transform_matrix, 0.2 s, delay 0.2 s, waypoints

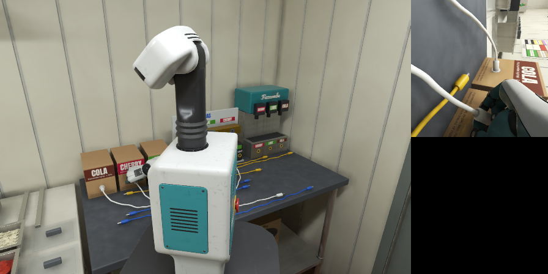R 478 -631 46, 49 -59 -64, 76 65 0, 0, tips 19 40 106, 20 50 107, 6 46 61, -10 44 55, -22 42 51. Base. Camera -130 497 753, 18 -92 -35, -98 -19 0
matrix: -0.415 0.763 0.495 0.478 0.486 0.646 -0.589 -0.631 -0.769 -0.004 -0.639 0.046; gripper: 0.000; thumb: 0.019 0.040 0.106; index: 0.020 0.050 0.107; middle: 0.006 0.046 0.061; ring: -0.010 0.044 0.055; little: -0.022 0.042 0.051
base: 0.000 0.000 0.000

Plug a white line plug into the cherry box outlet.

matrix: -0.421 0.765 0.488 0.478 0.489 0.644 -0.588 -0.632 -0.764 -0.009 -0.645 0.045; thumb: 0.020 0.057 0.095; index: 0.023 0.036 0.097; middle: 0.006 0.044 0.063; ring: -0.010 0.043 0.056; little: -0.021 0.042 0.051
